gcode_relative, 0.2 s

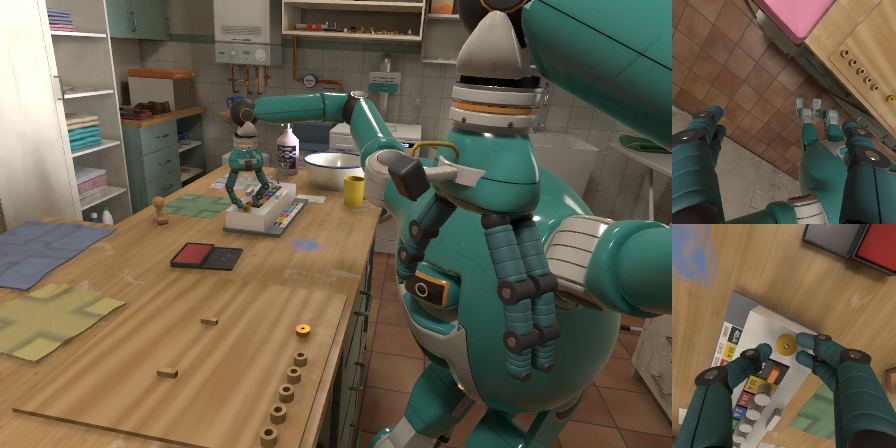R 294 -590 93, 0 0 -100, 99 -15 0, 26, tips 0 -22 145, 12 21 147, -12 21 146. L 369 295 292, 0 0 -100, 0 -100 0, 126, tips 0 75 145, 12 -74 147, -12 -74 147. Base. Camera 616 531 485, -44 -82 -36, -89 45 5

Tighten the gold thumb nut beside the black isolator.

T1 G91 G1 X0.5 Y-0.8 Z-0.3 A0.6 B-0.1 C25.2 S25.3
